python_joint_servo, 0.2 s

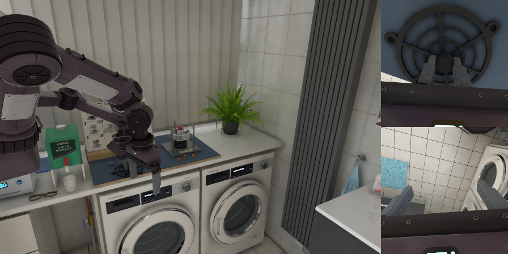R joints -6 132 3 129 -58 29 135, 366 -342 315, 0 0 -100, -9 100 0, 110. L joints 78 28 -112 56 -60 5 41, 581 261 32, 2 1 -100, 98 17 2, 28. Torso joints 904. Base. Camera 55 -948 739, 59 73 -34, 78 -63 0
right.servo_j([-0.099, 2.307, 0.047, 2.246, -1.007, 0.505, 2.356])
right.gripper.move(0.110)
left.servo_j([1.364, 0.496, -1.956, 0.970, -1.049, 0.094, 0.713])
left.gripper.move(0.028)
torso.move(0.904)
base.move(0.000, 0.000, 0.000)

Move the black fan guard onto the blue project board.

left.servo_j([1.363, 0.497, -1.955, 0.971, -1.047, 0.092, 0.715])
left.gripper.move(0.044)
